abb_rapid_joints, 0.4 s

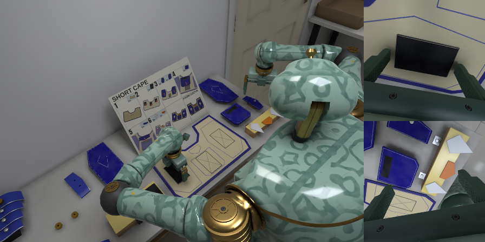R joints 95 70 -82 116 128 -115 -41, 433 -337 968, 0 0 -100, -82 -57 0, 110. L joints 85 36 -96 107 103 -96 12, 449 138 827, 0 0 -100, -100 0 0, 110. Torso joints 286. Base. Camera -51 420 1746, 56 -38 -74, -63 -78 -8
T_ROB_R: MoveAbsJ [94.9,70.1,-82.2,116.5,128.3,-114.7,-40.7], vmax, fine, tool0;
T_ROB_R: g_MoveTo 110.0;
T_ROB_L: MoveAbsJ [84.7,35.6,-95.6,106.8,103.2,-96.3,12.1], vmax, fine, tool0;
T_ROB_L: g_MoveTo 110.0;
Set_torso [285.9];
Set_base [0.0,0.0,0.0];

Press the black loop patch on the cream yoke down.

T_ROB_L: MoveAbsJ [84.6,35.0,-95.8,106.1,103.5,-96.5,12.1], vmax, fine, tool0;
T_ROB_L: g_MoveTo 58.0;
Set_base [0.0,0.1,0.0];
